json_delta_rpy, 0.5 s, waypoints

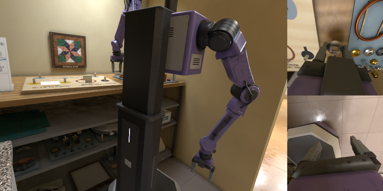R 200 -240 421, 0 0 -100, 0 -100 0, 94. L 172 555 933, 1 -2 -100, 94 -34 1, 51. Base. Camera -597 -453 1082, 72 64 -27, 68 -73 7

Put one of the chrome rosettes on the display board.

{"right": {"position": {"x": -0.1, "y": 0.1, "z": 0.0}}, "left": {"position": {"x": -112.8, "y": 114.6, "z": -0.1}, "rotation": {"roll": 0.2, "pitch": 0.6, "yaw": 11.2}, "grip": 0.43}}
